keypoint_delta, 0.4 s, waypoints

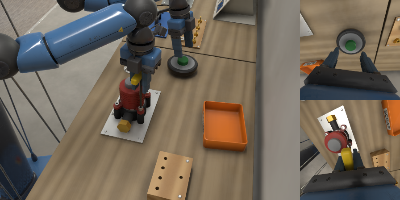R -17 556 631, 0 100 0, 91 0 -43, 22. L 128 616 900, 18 98 -12, 55 0 84, 66. Base. Camera 711, 1 70 72, 100 -2 0

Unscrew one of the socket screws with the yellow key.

R500502500519500479483500521 L501500500499501500499501500 B500500500
